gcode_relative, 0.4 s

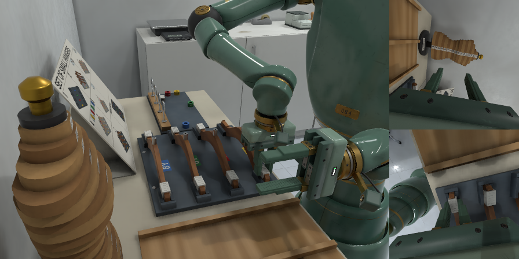R 377 -56 48, 0 0 -100, 93 -36 0, 18. L 540 78 189, 93 -36 0, 0 0 100, 52. Base. Camera 869 322 487, -53 -70 -49, -80 60 0

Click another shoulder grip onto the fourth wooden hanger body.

T1 G91 G1 X-0.3 Y0.5 Z-9.2 A0.0 B0.0 C0.0 S8.9
